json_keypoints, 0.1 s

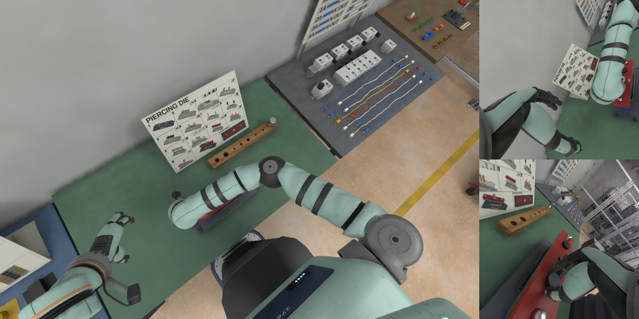R 382 2 986, 0 0 -100, -10 -99 0, 23, tips 13 19 105, 20 54 106, 5 56 106. L 380 225 1290, 0 0 -100, -87 50 0, 66, tips 12 0 104, 20 -79 105, 5 -79 105. Base. Camera 244 64 1844, 24 -27 -93, -60 -80 8
{"right": {"points": [382.0, 2.2, 1106.1, 384.7, 23.7, 986.2, 380.2, -18.9, 986.1], "thumb": [13.1, 19.5, 104.7], "index": [20.3, 54.2, 106.1], "middle": [5.4, 55.6, 105.7]}, "left": {"points": [380.3, 225.1, 1409.9, 343.0, 246.7, 1290.0, 417.4, 203.9, 1289.8], "thumb": [12.5, 0.0, 104.1], "index": [19.9, -78.5, 105.5], "middle": [5.4, -78.5, 105.3]}, "base": [0.0, 0.0, 0.000]}

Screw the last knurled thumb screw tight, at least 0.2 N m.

{"right": {"points": [382.0, 1.7, 1105.4, 383.8, 15.4, 985.4, 381.0, -11.6, 985.3], "thumb": [13.1, 24.5, 103.7], "index": [19.3, 51.2, 105.1], "middle": [5.4, 54.6, 104.7]}, "left": {"points": [380.4, 224.6, 1410.1, 343.2, 246.2, 1290.1, 417.4, 203.5, 1290.0], "thumb": [12.4, 0.3, 104.1], "index": [19.9, -78.8, 105.4], "middle": [5.4, -79.1, 105.3]}}
